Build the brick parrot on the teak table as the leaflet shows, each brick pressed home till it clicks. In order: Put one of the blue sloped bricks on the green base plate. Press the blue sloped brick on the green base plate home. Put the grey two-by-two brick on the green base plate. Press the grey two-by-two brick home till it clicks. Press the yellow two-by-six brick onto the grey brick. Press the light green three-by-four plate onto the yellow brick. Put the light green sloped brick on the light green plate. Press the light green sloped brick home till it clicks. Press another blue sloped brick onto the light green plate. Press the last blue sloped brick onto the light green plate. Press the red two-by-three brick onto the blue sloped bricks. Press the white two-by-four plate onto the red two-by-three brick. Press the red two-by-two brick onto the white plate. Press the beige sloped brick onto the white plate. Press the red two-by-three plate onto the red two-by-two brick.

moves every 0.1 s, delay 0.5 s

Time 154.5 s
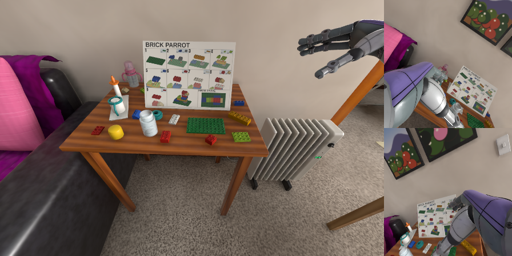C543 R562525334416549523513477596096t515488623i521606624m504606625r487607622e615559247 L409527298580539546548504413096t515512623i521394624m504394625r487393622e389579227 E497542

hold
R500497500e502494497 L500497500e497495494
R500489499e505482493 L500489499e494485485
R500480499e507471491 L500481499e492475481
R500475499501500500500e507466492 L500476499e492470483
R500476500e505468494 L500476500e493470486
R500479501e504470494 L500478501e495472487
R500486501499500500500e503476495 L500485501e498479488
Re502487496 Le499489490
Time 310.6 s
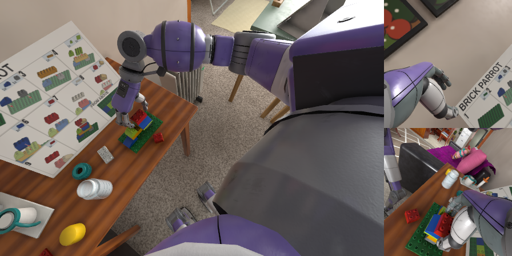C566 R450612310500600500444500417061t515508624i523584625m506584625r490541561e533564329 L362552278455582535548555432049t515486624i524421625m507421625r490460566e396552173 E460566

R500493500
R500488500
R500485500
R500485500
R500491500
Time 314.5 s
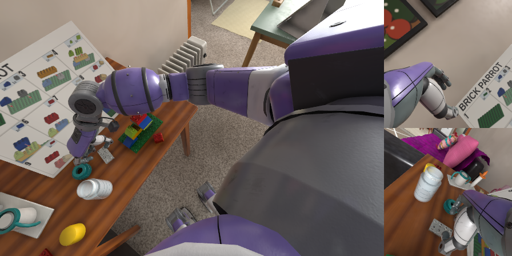C566 R419623280500600500429500429025t516519607i517574607m507544574r490541566e506574313 L362552278455582535548555432049t515486624i524421625m507421625r490460566e396552173 E460566

R501522500
R500520500
R500517500
R500514499
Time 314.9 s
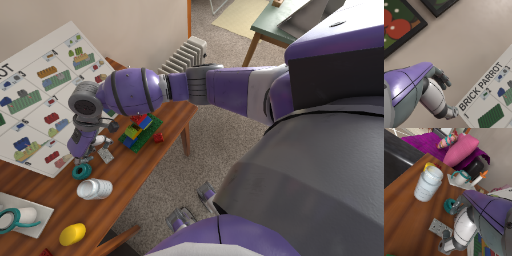C566 R418624281500600500429500429025t516519606i516575607m506544574r490540566e506574312 L362552278455582535548555432049t515486624i524421625m507421625r490460566e395552173 E460566

R500509500500501500500
hold
hold
R500501501500500500500i500501501
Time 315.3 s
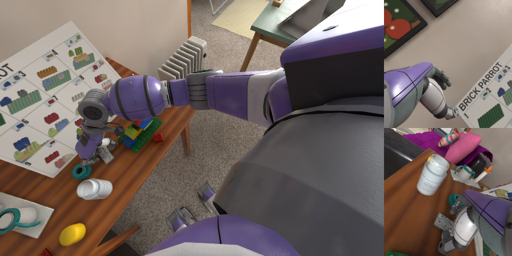C566 R419631281500600500429500429026t516518606i516575607m506544574r490540566e506576310 L362552278455582535548555432049t515486624i524421625m507421625r490460566e395552173 E460566

hold
Rt500502500i500498501
Rt501505500i500496501
Ri500495501
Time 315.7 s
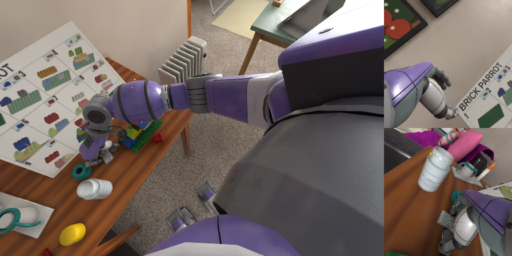C566 R419635280500600500429500430026t516518606i516575607m506544574r490540566e506578309 L362552278455582535548555432049t515486624i524421625m507421625r490460566e395552173 E460566

Ri501495500
Ri500495500
Ri501495500
Rt500503500
Rt500499500i500499500
Rt500502499i500498499m500500498r500501499
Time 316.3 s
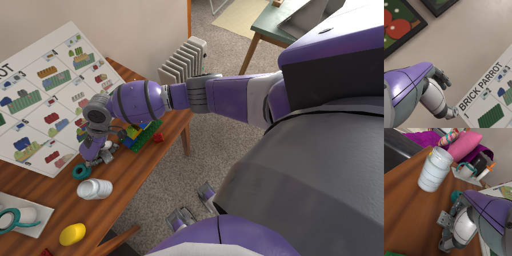C566 R418635280500600500429500430020t517523606i517571607m506544574r490540566e506578309 L362552278455582535548555432049t515486624i524421625m507421625r490460566e396552173 E460566

Rt500503499i500497499m500500497r500500497
Rm500500497
Rt500504499i500495499m500500497r500500497
Ri501495499m500500497r500500497
R500501500m500500497
Rm500500497r500500497
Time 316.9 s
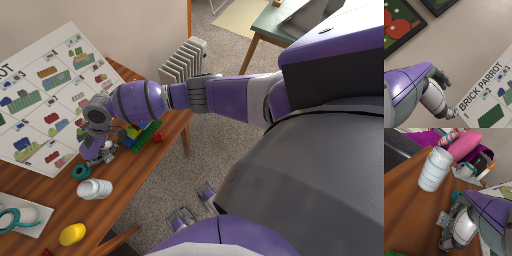C566 R419635280500600500429500430017t517523606i517567607m506544574r490540566e506578309 L362552278455582535548555432049t515486624i524421625m507421625r490460566e395552173 E460566

hold
Rm500500497r500501497
hold
R500502500m500500497r500501498
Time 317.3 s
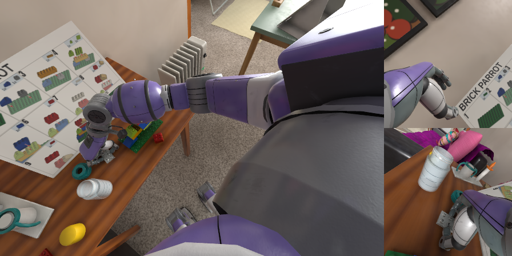C566 R419635281500600500429500430016t517525606i517567607m506544570r490540562e506578309 L362552278455582535548555432049t515486624i524421625m507421625r490460566e395552173 E460566

hold
hold
R500492500m500501499r500501499
R501482500500501500500
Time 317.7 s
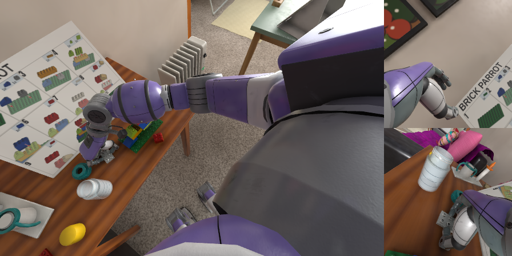C566 R419635281500600500429500430016t517525606i518567607m506544566r490540559e506578309 L362552278455582535548555432049t515486624i524421625m507421625r490460566e395552173 E460566

R501475501500507502500
R502474502500514503500e514497512
R506475505499518503500
R510477509499519503500
R513481512499518503500
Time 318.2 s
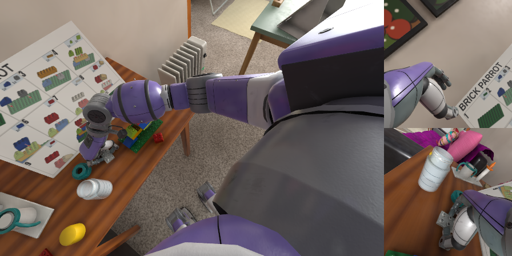C566 R419633281500600500429500430016t517525606i518567608m506544563r490542556e507577310 L362552278455582535548555432049t515486624i524421625m507421625r490460566e396552173 E460566

R515484514498518502500
R516487515497518502500
R516488516497519502500
R517488517496519501500
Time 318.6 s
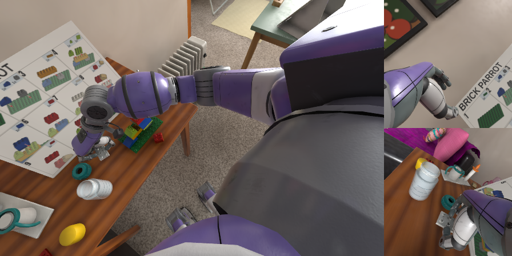C566 R420623282497600500418497444016t517525607i518567608m506545563r490542556e512576314 L362552278455582535548555432049t515486624i524421625m507421625r490460566e396552173 E460566

R517489517495518500500
R517489517495518499500
R517489517496518499500
R517489518496519498500
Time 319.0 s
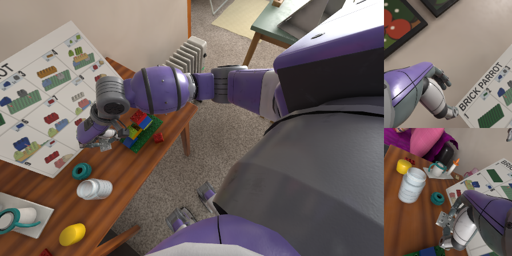C566 R426615288492600499405492468016t517525607i518567608m506545563r490542556e523578316 L362552278455582535548555432049t515486624i524421625m507421625r490460566e396552173 E460566

R517490517495519497500
R517491517495518497500
R517491517496518497500
R517491517496518496500
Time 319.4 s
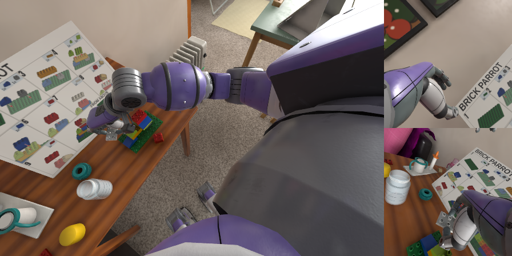C566 R433610295491599494401491496016t517525607i518567608m506545563r490542556e533579316 L362552278455582535548555432049t515486624i524421625m507421625r490460566e395552173 E460566

R517493518496518495500
R516499517497518495500
R514506514497517496500
R508512508498511497500
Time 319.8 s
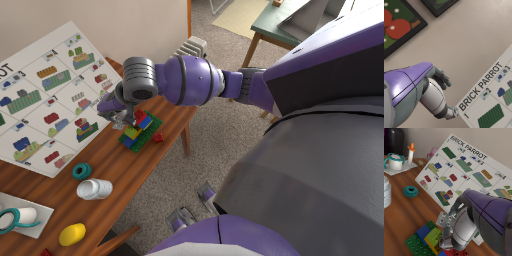C566 R441606302492599490403495525016t517525607i518567608m506545563r490542556e539580316 L362552278455582535548555432049t515486624i524421625m507421625r490460566e396552173 E460566

R503515503499505498500
R500511500
hold
hold
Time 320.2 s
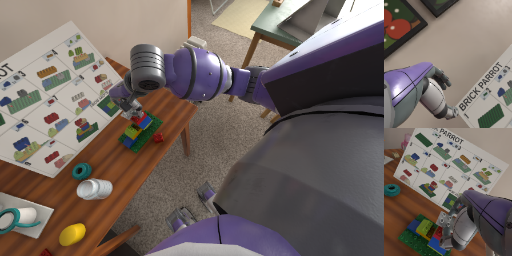C566 R448603310494599486413502550016t517525607i518567608m506545563r490542556e543579316 L362552278455582535548555432049t515486624i524421625m507421625r490460566e395552173 E460566

hold
R499504498506499500500t501506498i501492497r500501500
R500507496511498500500t501509497i502489495
R501507497508498500500
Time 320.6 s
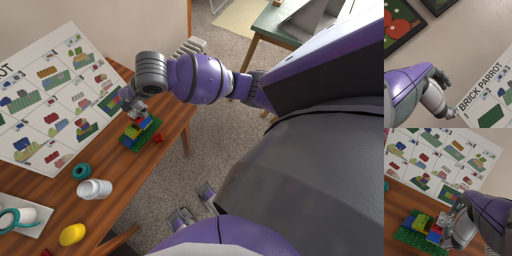C566 R450608312495599484419506559016t517525607i518567608m506545563r490542556e544581314 L362552278455582535548555432049t515486624i524421625m507421625r490460566e396552173 E460566

R501505500t501510496i502488495
R499503501t500511496
hold
hold
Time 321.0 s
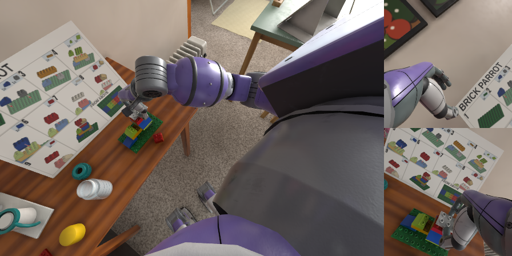C566 R450610311496600492419501558016t518525607i518567608m506545563r490543556e544582313 L362552278455582535548555432049t515486624i524421625m507421625r490460566e396552173 E460566

R499501499
R500502499
R501502499
hold
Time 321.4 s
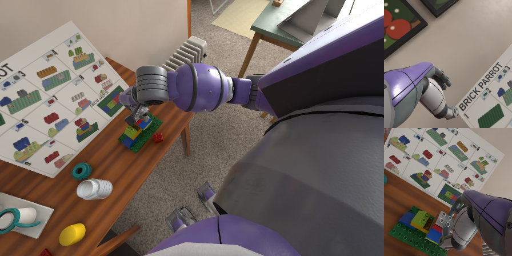C566 R450611311496600494418500557016t518525607i518567608m506545563r490543556e545582313 L362552278455582535548555432049t515486624i524421625m507421625r490460566e395552173 E460566

R502502500
hold
R501502501
R500504501
R500506500
R500509500
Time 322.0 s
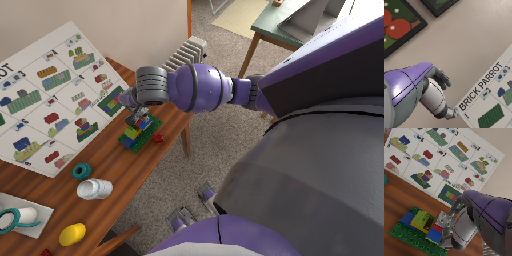C566 R450611311495600495418499557016t518525607i518567608m506545563r490543556e545582313 L362552278455582535548555432049t515486624i524421625m507421625r490460566e396552173 E460566

R500512500
R500510500
hold
R500503500
R500498500e499497504
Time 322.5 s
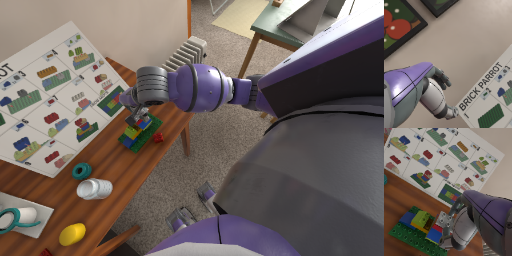C566 R450611311495600495418499557016t518525607i518567608m506545563r490543556e545582313 L362552278455582535548555432049t515486624i524421625m507421625r490460566e395552174 E460566

hold
hold
R500500500
hold
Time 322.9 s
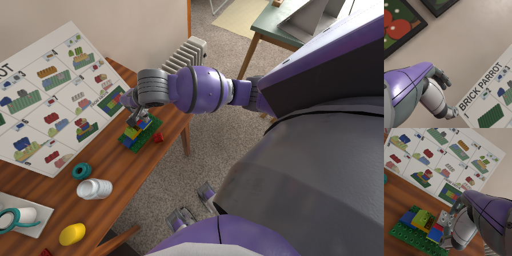C566 R450613311495600495418499557015t517526605i518566606m506545563r490543556e545583312 L362552278455582535548555432049t515486624i524421625m507421625r490460566e395552174 E460566

Rt501509497i502490497
R500498500t501508497i501491497
R500496500t501507497i501492497
R500497500t500506498
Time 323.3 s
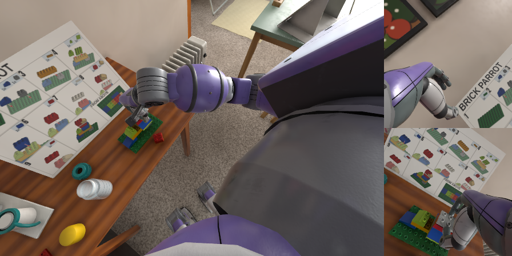C566 R450612311496600494418500557015t517526607i518566607m506545563r490543556e545582313 L362552278455582535548555432049t515486624i524421625m507421625r490460566e395552173 E460566

R500497500t500505498i501493497
hold
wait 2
R500502500t500504498
R500504500i501494498
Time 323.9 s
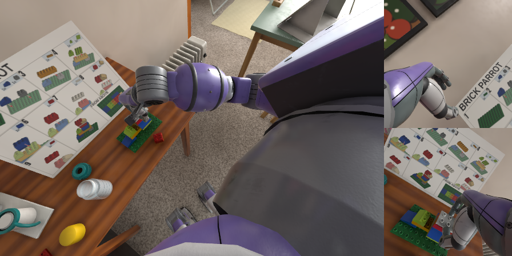C566 R450611311496600494418500557015t518526607i517567608m506545563r490543556e545582313 L362552278455582535548555432049t515486624i524421625m507421625r490460566e396552173 E460566

R500504500
R500504499
hold
R501503499
hold
